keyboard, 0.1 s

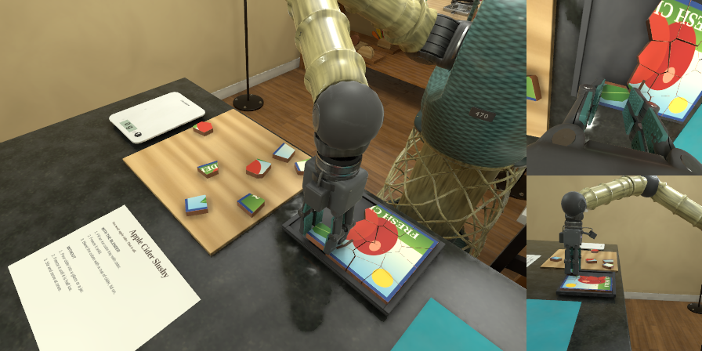R 108 454 353, 0 100 -1, 67 -1 -74, 42. Camera 505, 0 68 73, 100 0 0

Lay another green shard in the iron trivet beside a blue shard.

> d1 f2 w1 x5
